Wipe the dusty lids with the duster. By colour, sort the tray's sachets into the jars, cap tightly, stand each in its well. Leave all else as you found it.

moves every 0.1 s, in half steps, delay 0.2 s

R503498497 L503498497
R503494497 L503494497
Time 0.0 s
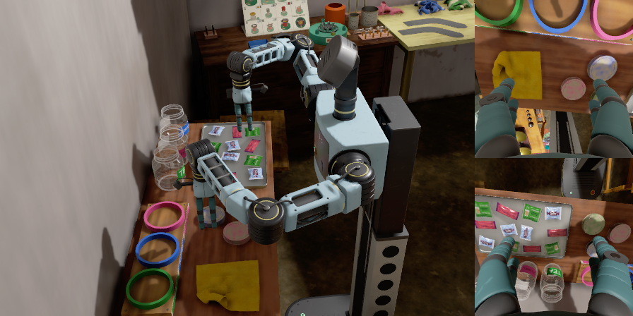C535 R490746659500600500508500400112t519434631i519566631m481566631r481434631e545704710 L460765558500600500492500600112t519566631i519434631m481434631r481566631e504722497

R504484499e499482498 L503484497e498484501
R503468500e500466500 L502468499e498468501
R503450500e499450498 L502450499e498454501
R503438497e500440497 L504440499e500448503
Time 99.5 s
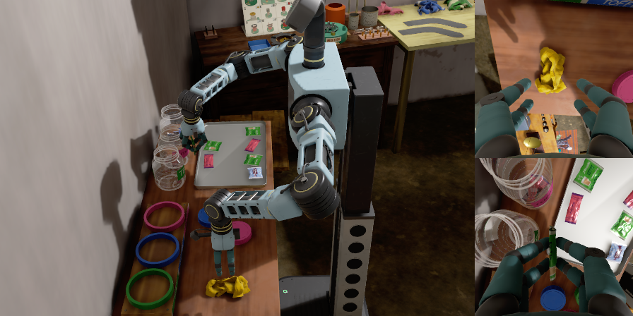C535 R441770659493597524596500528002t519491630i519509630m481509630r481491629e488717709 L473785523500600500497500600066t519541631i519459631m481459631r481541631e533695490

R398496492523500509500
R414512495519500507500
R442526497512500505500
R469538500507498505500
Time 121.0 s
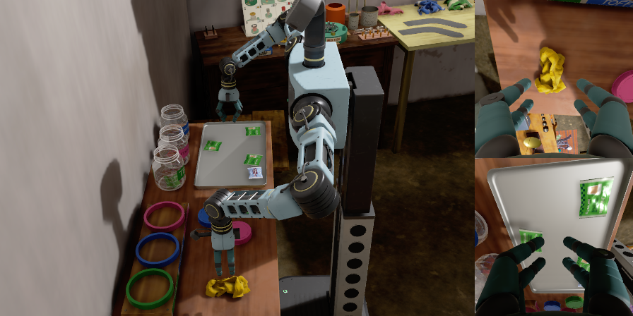C535 R476785727496599488600503491027t519479631i519522631m481522631r481479631e542692745 L473785523500600499496501600066t519541631i519459631m481459631r481541631e533695490

R590528552515486495500
R571522540510490497500
R545512525507494499500
hold
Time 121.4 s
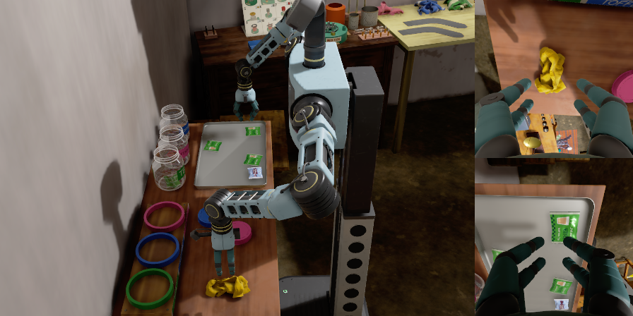C535 R493791737499600498600501500027t519479631i519522631m481522631r481479631e550686744 L473785523500600499497501600066t519541631i519459631m481459631r481541631e533696490

hold
R503500500
hold
hold
R503530500500502500500t500488500i500512500m500511500r500488500
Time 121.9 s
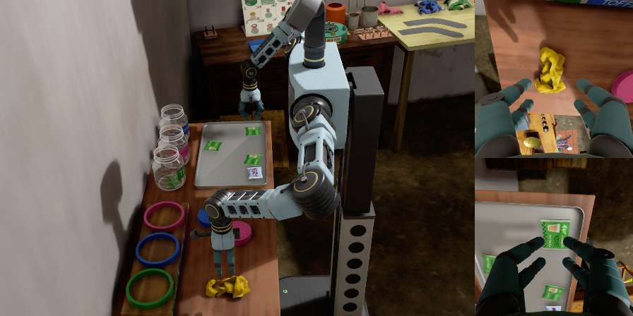C535 R497792739500600500600500502027t519479631i519522631m481522631r481479631e552683743 L473785523500600499497501600066t519541631i519459631m481459631r481541631e533696490

R504560499500506500500t500485500i500514500m500514500r500485500
R506576498i500513500m500513500
R503572497500504500500
R502560499
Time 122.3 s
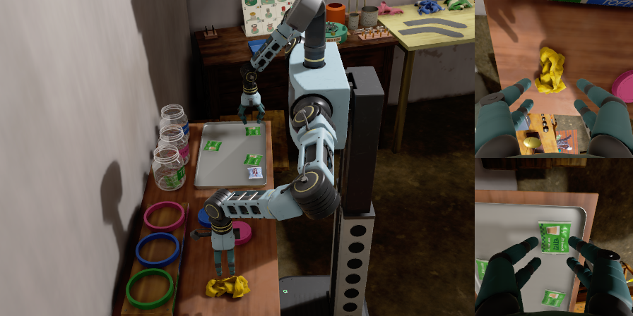C535 R497798739500600500600500500048t519467631i519531631m481531631r481469631e550686744 L473785523500600499497500600066t519541631i519459631m481459631r481541631e533696490

R502546499
R502526499
R504512499
hold
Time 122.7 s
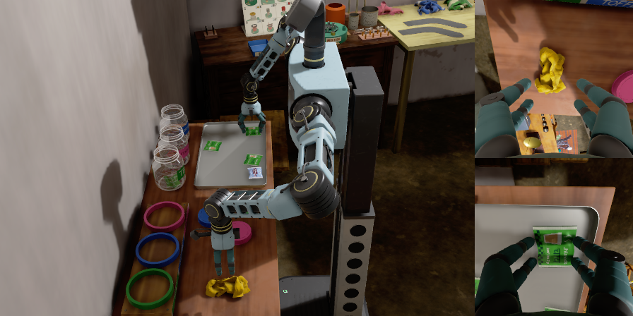C535 R497809739500600499600500499056t519464631i519536631m481536631r481464631e545693745 L473785523500600499497501600066t519541631i519459631m481459631r481541631e533696490

hold
Rt500501500
hold
Rt500512500i500488500m500488500r500512500
hold
Rt500512500i500488500m500488500r500512500
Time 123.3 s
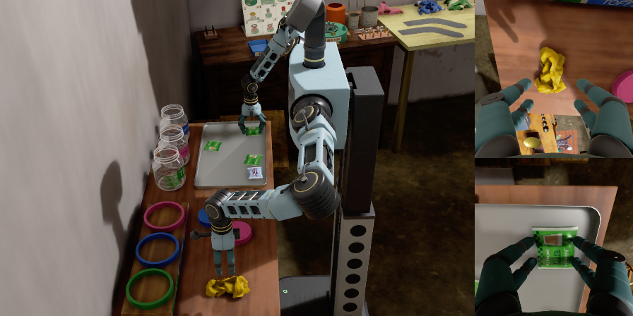C535 R497809739500600500600500499056t519463631i519536631m481536631r481464631e544694745 L473785523500600500496500600066t519541631i519459631m481459631r481541631e533696490

Rt500513500i500488500m500488500r500512500
Rt500513500i500488500m500488500r500512500
Rt500513500i500487500m500487500r500513500
Rt500502499i500497499m500497499r500503499
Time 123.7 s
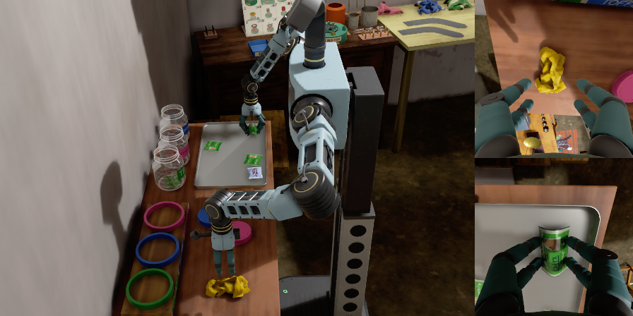C535 R497809739500600500600500499033t519476631i519525631m481525631r481476631e544694745 L473785523500600500497500600066t519541631i519459631m481459631r481541631e533696490

Rt500506498i500492497m500491497r500508497
Rt500509497i500487495m500487495r500513495
hold
R503496500
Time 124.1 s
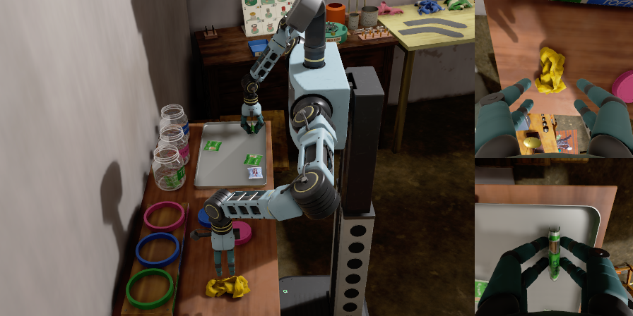C535 R497809739500600500600500499014t519485631i519515631m481515631r481485631e544694745 L473785523500600500497500600066t519541631i519459631m481459631r481541631e533696490

R503486500
R498470494m500493498
R487454485i500493498
R470444468494500500500
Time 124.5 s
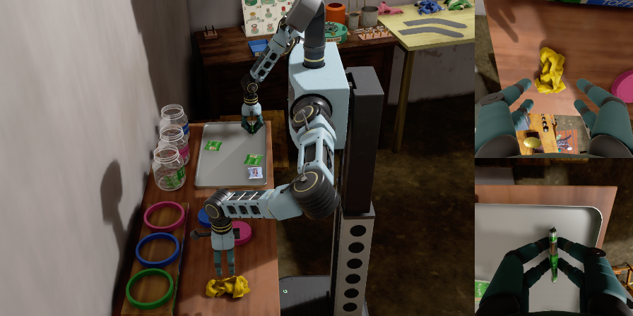C535 R497808739500600500600500499001t519491630i519509629m481509629r481491629e545693745 L473785523500600499497501600066t519541631i519459631m481459631r481541631e533696490

R450444448492500499500t500505498r500508497
R433448431487500500500m500492497
R423454419486500499500
R417454416484500500500
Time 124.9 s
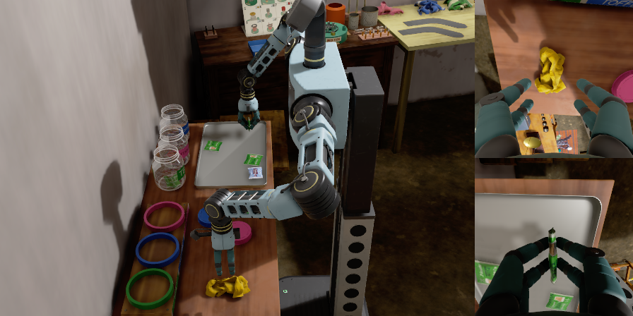C535 R491799733500600497600500499001t519491630i519508629m481509629r481491629e545691745 L473785523500600499496501600066t519541631i519459631m481459631r481541631e533696490

R417456413484500500500
R417454413486500502500
R417454413486500502500
R416456411486500502500
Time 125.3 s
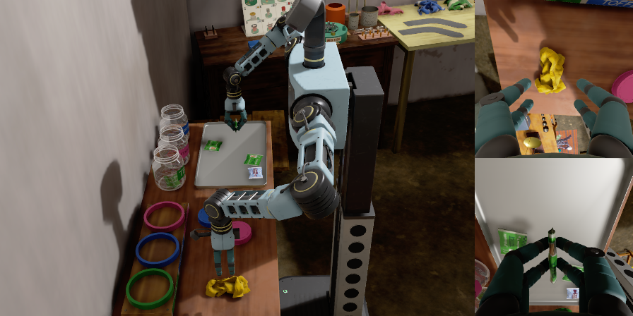C535 R479792720500599489600500499001t519491630i519508629m481509630r481491629e540696744 L473785523500600499497501600066t519541631i519459631m481459631r481541631e533696490

R416456411484500500500
R416456411484500500500e428538477
R416454411486500502500
R417454413486500502500
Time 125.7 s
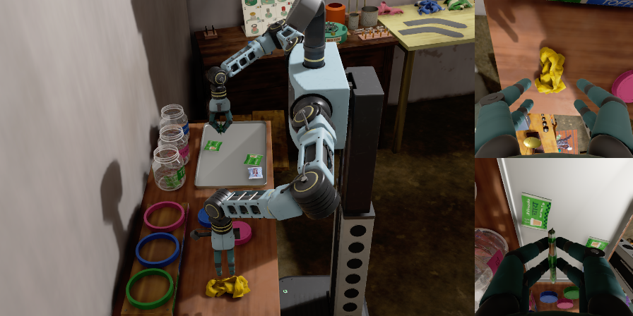C535 R464785705500598481600500499001t519491630i519508629m481509630r481491629e530704742 L473785523500600499497501600066t519541631i519459631m481459631r481541631e533696490

R417454413486500502500
R417456413486500502500
R417456413486500502500
R417456413486500502500
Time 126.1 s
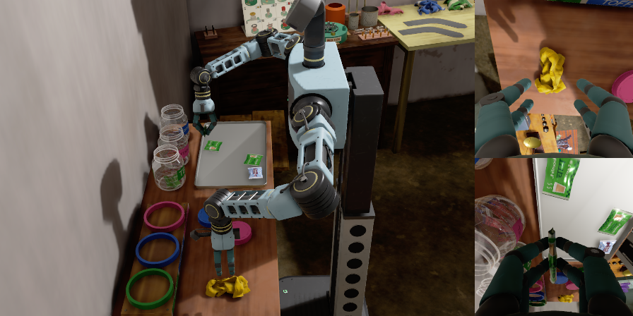C535 R449777689500596473600500499001t519491630i519508629m481509630r481491629e517709737 L473785523500600499497501600066t519541631i519459631m481459631r481541631e533695490

R417454413486500502500
R416458411486502502500
R416466411486502502500
R421478417486500502500
